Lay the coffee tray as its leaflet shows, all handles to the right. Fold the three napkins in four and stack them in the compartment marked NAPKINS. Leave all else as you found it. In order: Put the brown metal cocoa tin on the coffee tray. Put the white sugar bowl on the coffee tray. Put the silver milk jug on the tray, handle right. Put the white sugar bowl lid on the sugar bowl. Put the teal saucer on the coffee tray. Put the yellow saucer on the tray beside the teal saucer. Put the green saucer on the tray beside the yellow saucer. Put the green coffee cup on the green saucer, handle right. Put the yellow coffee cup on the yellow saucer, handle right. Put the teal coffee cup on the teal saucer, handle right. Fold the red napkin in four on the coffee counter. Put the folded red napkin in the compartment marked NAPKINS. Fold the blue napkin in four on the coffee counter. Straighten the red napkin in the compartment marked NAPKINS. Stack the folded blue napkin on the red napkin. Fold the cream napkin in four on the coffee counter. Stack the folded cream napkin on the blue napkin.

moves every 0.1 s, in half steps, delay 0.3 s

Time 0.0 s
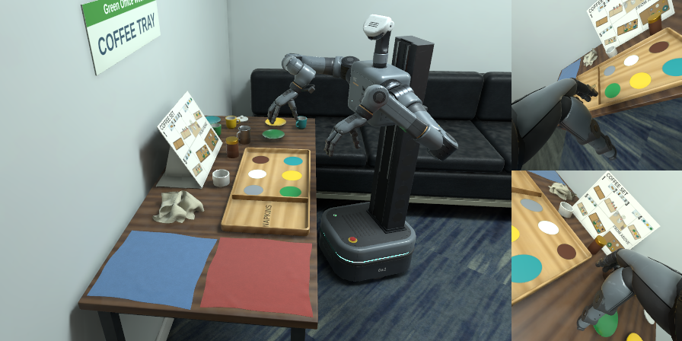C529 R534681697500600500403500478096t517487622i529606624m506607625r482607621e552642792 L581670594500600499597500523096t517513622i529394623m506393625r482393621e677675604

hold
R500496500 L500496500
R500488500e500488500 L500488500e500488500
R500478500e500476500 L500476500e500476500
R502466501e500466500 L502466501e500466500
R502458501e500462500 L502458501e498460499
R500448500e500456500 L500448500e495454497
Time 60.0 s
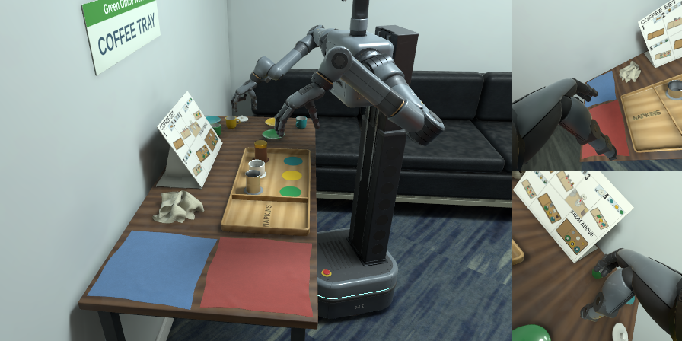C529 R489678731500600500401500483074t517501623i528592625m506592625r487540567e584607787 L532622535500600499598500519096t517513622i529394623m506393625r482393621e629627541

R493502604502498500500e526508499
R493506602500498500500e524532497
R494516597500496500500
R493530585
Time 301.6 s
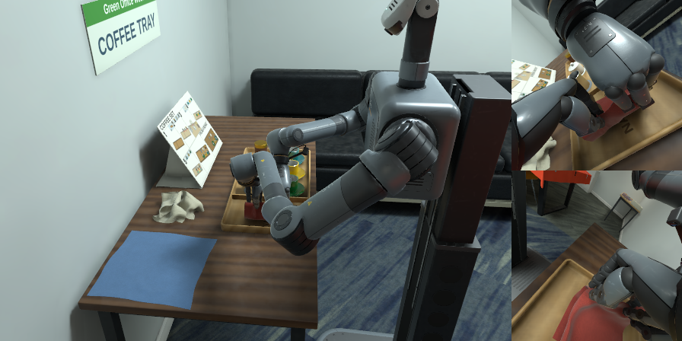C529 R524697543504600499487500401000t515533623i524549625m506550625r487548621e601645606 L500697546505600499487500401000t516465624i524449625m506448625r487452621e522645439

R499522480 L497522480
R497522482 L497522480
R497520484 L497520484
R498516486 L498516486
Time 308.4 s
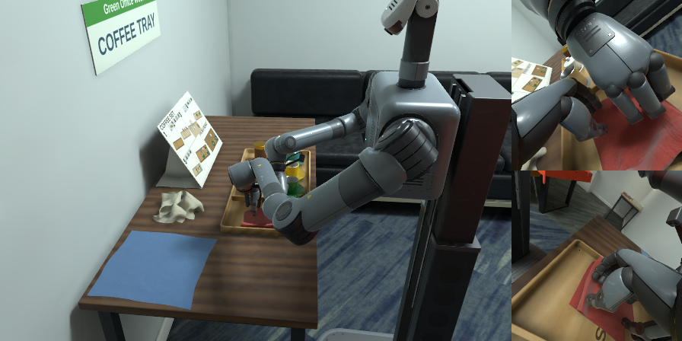C529 R522707551505600499487500401030t517523624i526570625m506570625r485571621e602646606 L499708555504600499486500401031t517477624i526430625m506430624r485430621e524646450

hold
R500502500 L500502500
L500504500
R500502500 L500504500
hold
R502502500 L500502500
R502502500 L500504500
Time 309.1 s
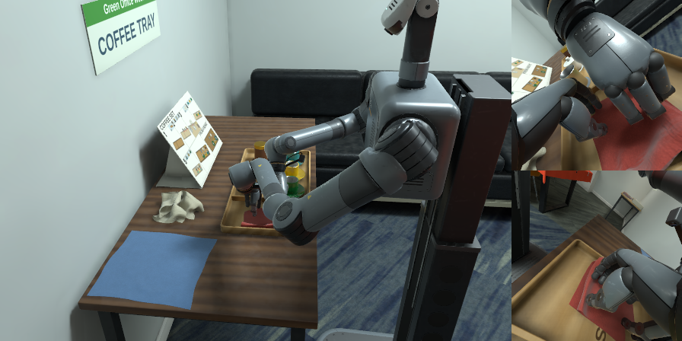C529 R522708551505600499487500401030t517523624i526570625m506570625r485571621e602646605 L499708555504600499486500401031t517477624i526430625m506430624r485430621e524646450

R500502500
R500502500 L500502500
R500502500 L500502500
R500502500 L502504500
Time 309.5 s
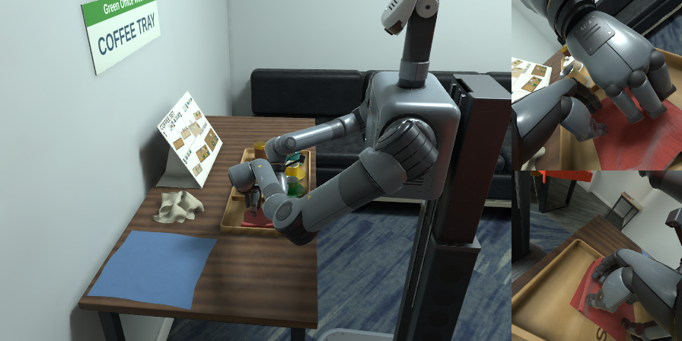C529 R522708551505600499487500401030t517523624i526570625m506570625r485571621e602646605 L498709555504600499486500401031t517477624i526430625m506430624r485430621e524646450

R500502500
L500502498
R500502500 L500502498
L500502500
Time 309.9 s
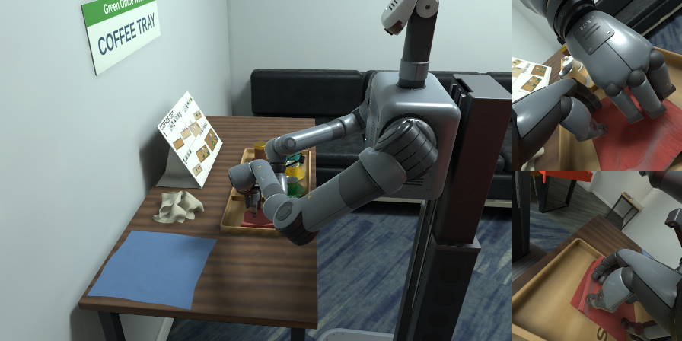C529 R522709551505600499487500401030t517523624i526570625m506570625r485571621e602646605 L499709555504600499486500401031t517477624i526430625m506430624r485430621e524646451

hold
hold
hold
L500500500
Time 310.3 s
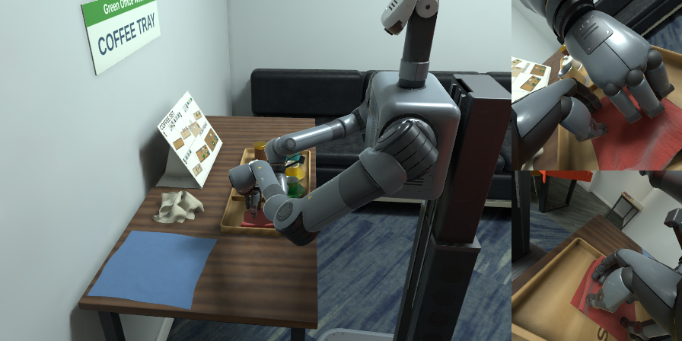C529 R522709551505600499487500401030t517523624i526570625m506570625r485571621e602646605 L499710554504600499486500401031t517477624i526430625m506430624r485430621e524646450

R500502498 L500502500
L500504500
R500502500 L500504500
R502502500 L500504500
R502504500 L500504500
L502504500
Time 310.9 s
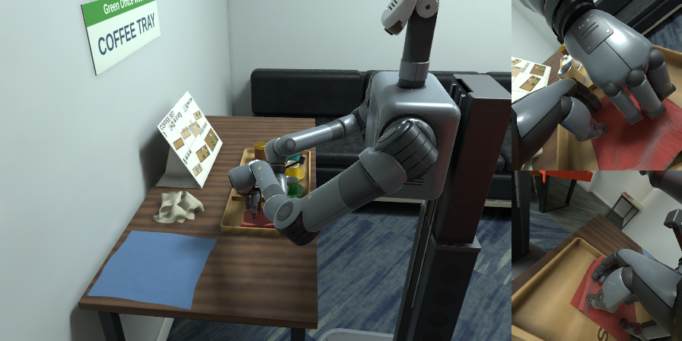C529 R522709551505600499487500401030t517523624i526570625m506570625r485571621e602646605 L499710555504600499486500401031t517477624i526430625m506430624r485430621e525646451

R500502500 L502504498
R500502500 L500504498
L500506500
L500506500
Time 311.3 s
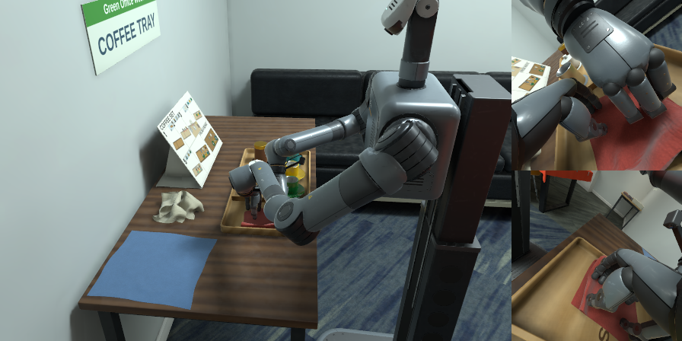C529 R522710551505600499487500401030t517524624i526570625m506570625r485571621e602646605 L499711555504600499486500401031t517477624i526430625m506430624r485430621e525647451

R500502500
L500504498
Lm500500501
R500502500
hold
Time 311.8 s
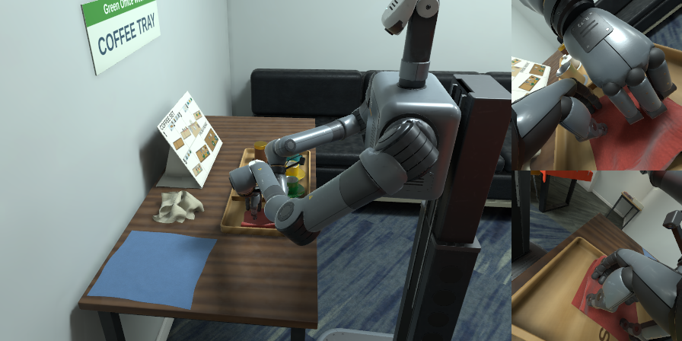C529 R522710551505600499487500401030t517524624i526570625m506570625r485571621e602646605 L499712555504600500486500401030t517477624i526430625m506430624r485430621e525647451

R500502500
hold
Rt500500499 Lm500499501
hold
Lt500499500
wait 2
R500502502t500500501 L500506500
R501502506 L500506502
R499502508 L501504506m500498501
R499502508 L501504508
R499502508t500499500 L499504508m500497501
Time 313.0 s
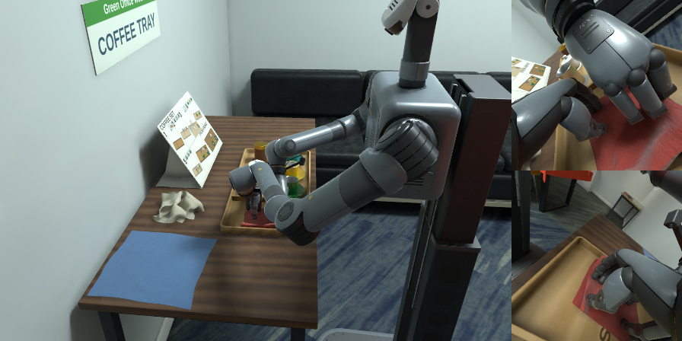C529 R522710551505600499487500401030t517523623i526570625m506570625r485571621e602646605 L499712555504600500486500401029t517476624i526430625m506431625r485430621e525647451

R502502510 L501504508t500499499m500496501
R502502510 L501504508
R501502508t500499500 L501504508
R501502508 L501504508t500501500m500496501
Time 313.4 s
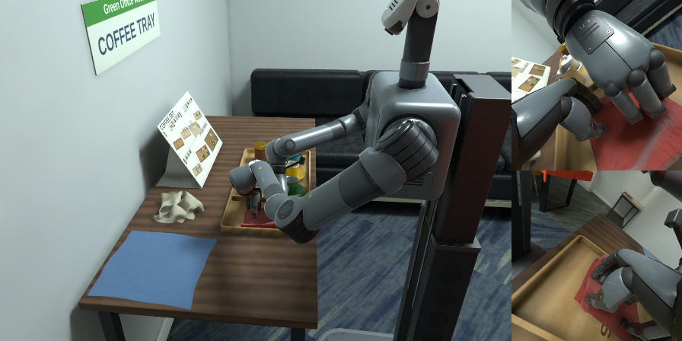C529 R523711553505600499487500401030t517524624i526570625m506570625r485571621e602646605 L499712556504600500486500401029t517476624i526430625m506431625r485430621e525646453

R499502508 L501504508
R499502508 L501504508
R501502508 L501504508
R501502508 L501504508
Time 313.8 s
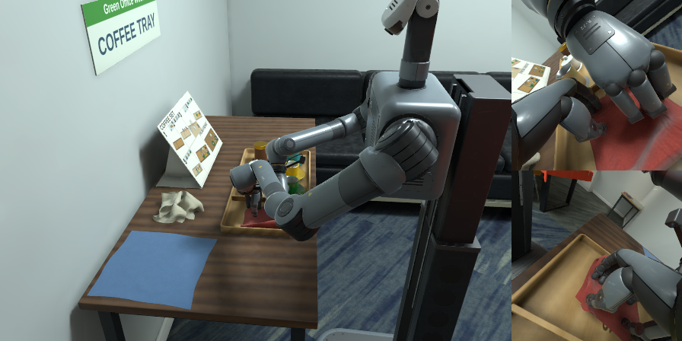C529 R523711555505600499487500401030t517524623i526570625m506570625r485571621e603645606 L499712558504600500486500401029t517476623i526430625m506430624r485430621e525646455

R502502510 L501504508
R502502510 L501504508
R501502508m500500499 L501504508
R499504506t500498500 L501504506
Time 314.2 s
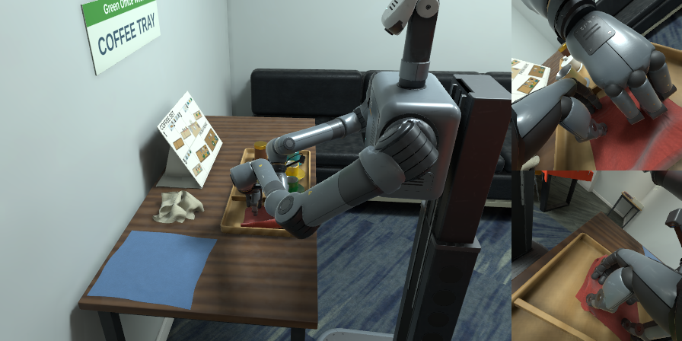C529 R523711556504600499487500401030t517524623i526570625m506570625r485571621e603645606 L499712560504600500486500401030t517476623i526430625m506430624r485430621e525646456

hold
R500502502t500498501 L500504502
Rt500498501m500500501
Rt500498501 Li500500499
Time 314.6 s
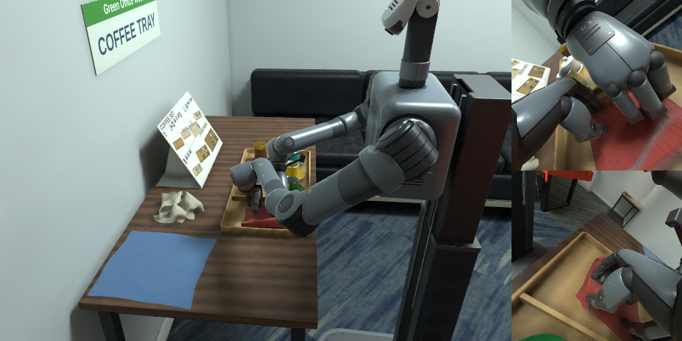C529 R523711558505600499487500401030t517524623i526570625m506570624r485571621e604644607 L500712561504600500486500401030t517476623i526430625m506430624r485430621e526646458

hold
Rt500497500 Lm500496502
Li500498500m500496501
R498496500 L500494500t500497500i500501500m500500501r500505500
R498488500 L500482500t500493499i500503500m500502500
R498478500t500499500 L498468500t501491499i500505500
R500470500t500501500 L498458498t500503501i500499501m500500499r500496500
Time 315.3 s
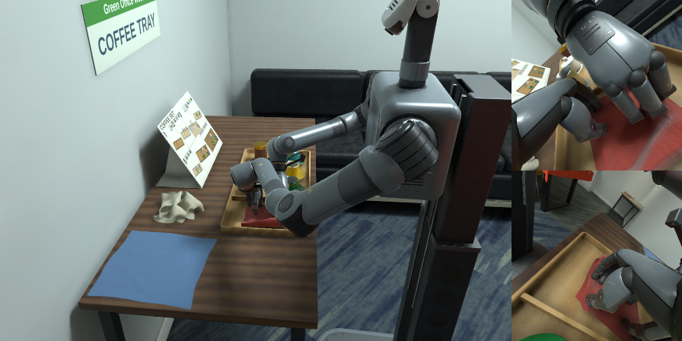C529 R523711558505600499487500401031t517523624i526570625m506570625r485571621e604644607 L500711561504600500486500401030t517476623i526429624m506429624r485430621e526646458

R500466498 L495454493498498500500m500499500
R499464496500502502500t500502500 L489456486498496498500
R497464494500506502500 L484462478500490498500i500499500
R495466493500508500500 L479468471500482500500
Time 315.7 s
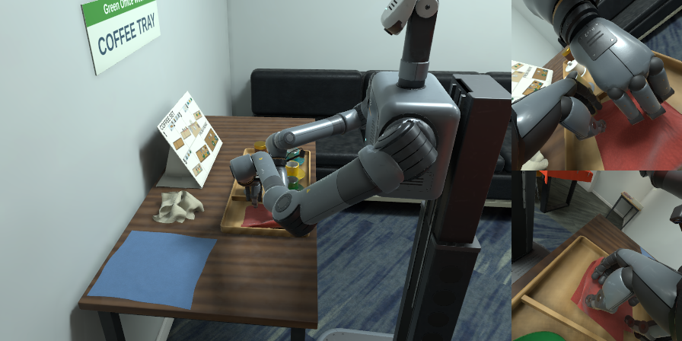C529 R523706558505600499487500401032t517522624i526570625m506570625r485571621e604643608 L499704561504600499487500401024t517472623i525432625m506431624r486432621e524644456

R494466489500514500500 L476472468500480500500
R494468487500522500500 L476474466500480500500
R493468485500524500500 L476476466500482500500
R493470485500524500500 L474478468500482500500
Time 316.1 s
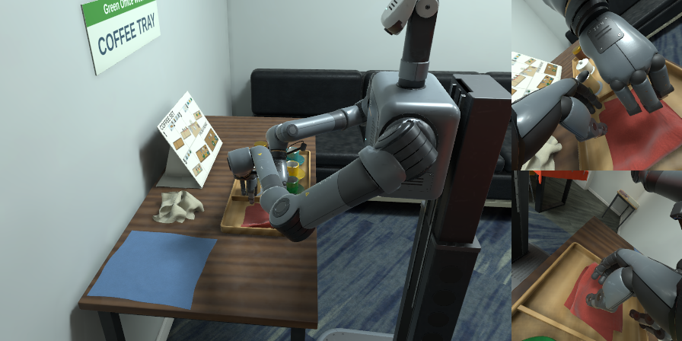C529 R522698557504600499482500402030t517524624i526570625m506570625r485571621e605641609 L495696556504600499496499400030t517476624i526430625m506430625r485429621e522643450

R491472485500524500500 L474478468500482500500
R491474485500522500500 L476478468500482500500
R494480487500516500500 L481482473500486500500
R496486490500512500500 L486488480498490500500
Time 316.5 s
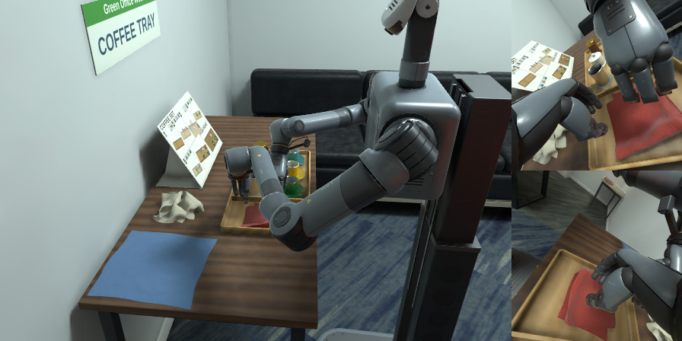C529 R521691554504600499464500407030t517524624i526570625m506570625r485571621e607640609 L490691549505600500511500401030t517476624i526430625m506430625r485429621e522644443

R499490494 L492494491498494500500
R500496500500502500500 L497498496
hold
hold
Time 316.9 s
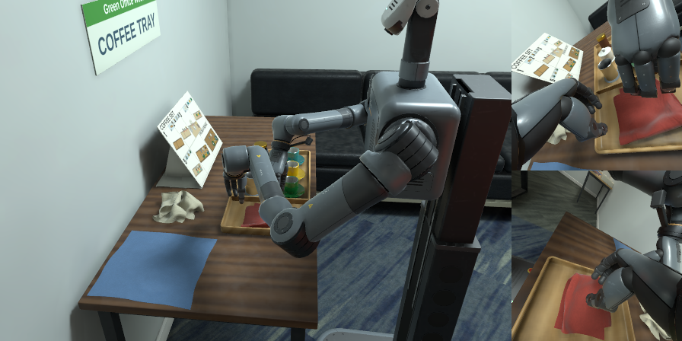C529 R519687551503600498454500411030t517524624i526570625m506570625r485571621e608640609 L486687543504600500521499402030t517476624i526430625m506430625r485429621e522644438

R491500493500504500500t500498500i500502500m500501500r500501500 L494500489500498500500t500501500i500499500m500499500
R481500485500508500500t500495500i500505500m500505500r500505500 L486500478500494500500t500505500i500495500m500495500r500495500
R470500479500512500500 L478500465500488500500
R461500474500516500500 L472500456502486500500
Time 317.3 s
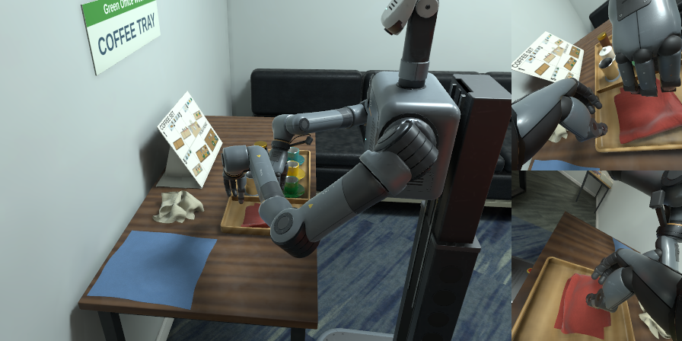C529 R519687551503600498453500412030t517524624i526570625m506570625r485571621e608640609 L486687543504600500521499402030t517476624i526430625m506430625r485429621e522644437

R452500468500520500500r500501500 L468500445502484500500
R445500463500524500500 L462500435500480500500
R440498458500526500500 L458500430500478500500
R436498456500528502500 L455500429500478500500
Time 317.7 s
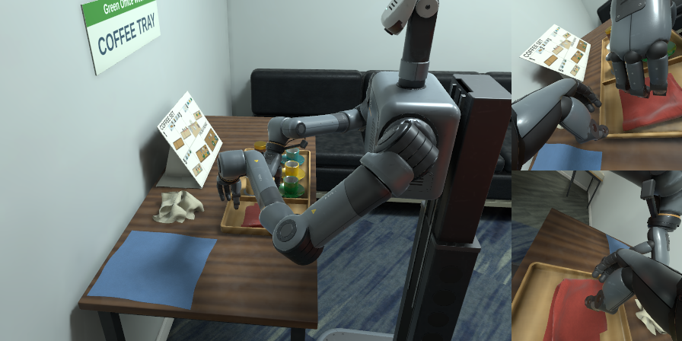C529 R512687546504600498444500417039t517519624i526575625m506575625r485575621e603644607 L480687535504600501530500405039t517481624i526425625m506425625r485425621e523645432

R433500455500528502500 L455500427500478500500
R434500457500528500500 L457500426500478500500
R432502459500530500500 L457500426500478500500
R429504464500530502500 L455500427500478500500
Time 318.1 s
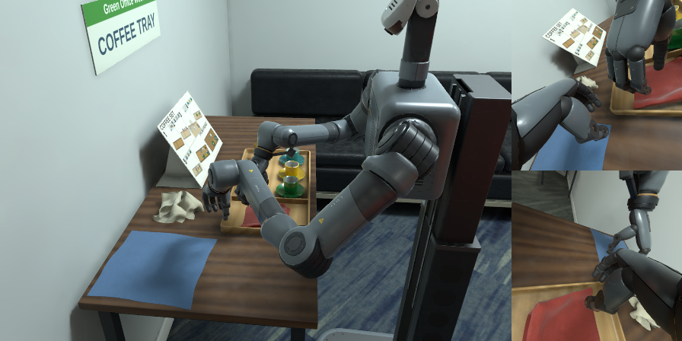C529 R498687537503600497428500430040t517519624i526575625m506575625r485575621e591651600 L471687519504600502545500411040t517481624i526425625m506425625r485424621e526645422

R428504470500530502500 L455498429500478500500
R427508474498530502500 L455500429498476500500
R424512481500530502500 L455502429498476500500
R423514487500530502500 L453504429500478500500
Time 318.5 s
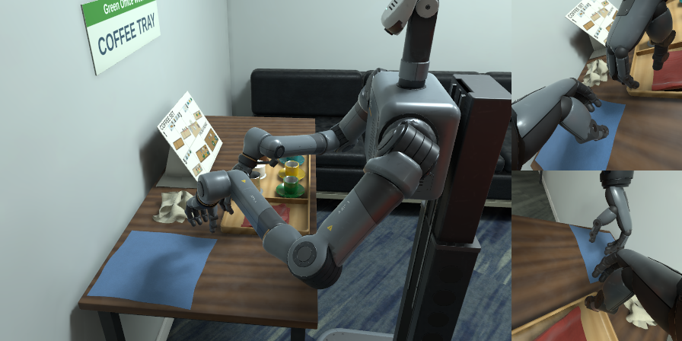C529 R483687528503600497415501448040t517519624i526575625m506575625r485575621e578657589 L461687502504600503560500420040t517481624i526425625m506425625r485424621e529644413

R423514491500530502500 L446506432500476500500
R424518497500528500500 L443510439500474500500
R423520501500528500500 L438514446500472500500
R421520503500530502500 L435518450500470500500
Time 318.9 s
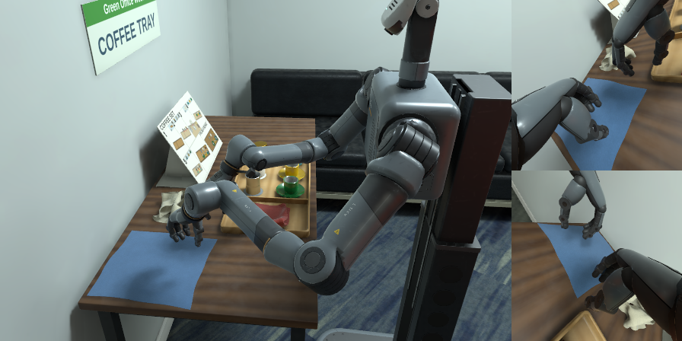C529 R466690524502600496405500469040t517519624i526575625m506575625r485575621e567658578 L451687487503600504573500432040t517481624i526425625m506425625r485424621e532643407

R421520503500530502500 L430522457500468500500e481496521
R423520503500528502500e442462467 L427524464498466502500
R423520503500528502500e435446475 L426528468498466502500
R424522507500530502500e438444460 L429530474500468500500
